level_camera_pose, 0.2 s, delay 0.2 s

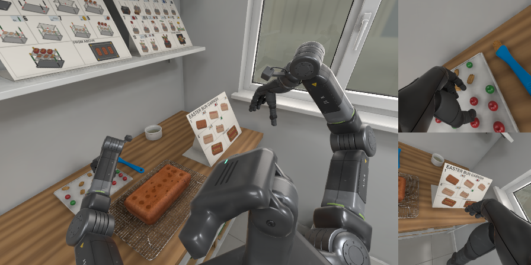R 218 290 595, 0 100 0, -37 0 93, 96, tips 15 -12 123, 21 106 124, 4 106 125, -13 107 122, -28 104 102. L -426 629 669, 0 100 0, 90 0 -43, 27, tips 15 -18 124, 15 -76 125, 7 -43 75, -10 -41 66, -21 -39 60. Base. Camera 679, 0 52 86, 100 0 0
R554573399500600500463500593096t500500500i500500500m500500500r500500500l500500500 L393657417500600500590500457027t500500500i500500500m500500500r500500500l500500500 B500500500

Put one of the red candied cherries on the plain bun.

L393664417499600500591501458009t500488500i500511500
